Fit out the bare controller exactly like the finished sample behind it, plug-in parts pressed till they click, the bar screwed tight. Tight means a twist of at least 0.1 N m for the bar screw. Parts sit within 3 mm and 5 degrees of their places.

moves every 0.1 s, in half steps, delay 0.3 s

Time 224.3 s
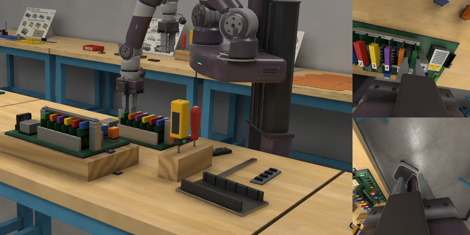C514 R495573843500600500559500581040e519467801 L463618726500600499418501557018e492499714

hold
L498482502
L500464498
L504436486
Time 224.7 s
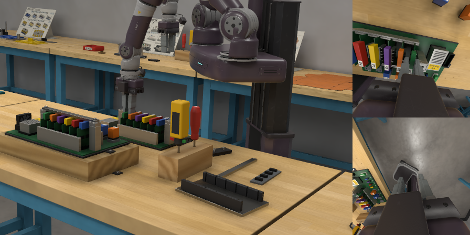C514 R495573843500600499559500581040e519467801 L463618726500600499418501558015e493499714

L512416470
L526414442
L536420418
L542430404
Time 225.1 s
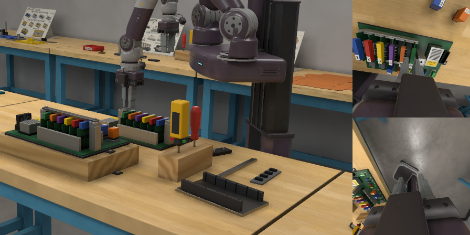C514 R494573843500600499559500581040e519467801 L463608724500600499418500558016e495493712

L546438398
L552448396
L556454396
L558458394
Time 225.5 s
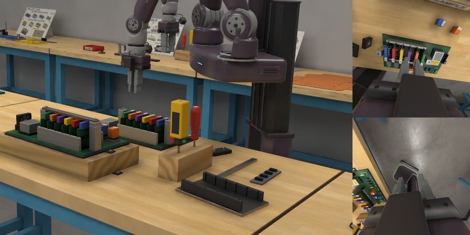C514 R495573843500600499559500581040e519467801 L470592707499600500418499558016e504476700

L562460394
L566466394
L568468394
L570472396
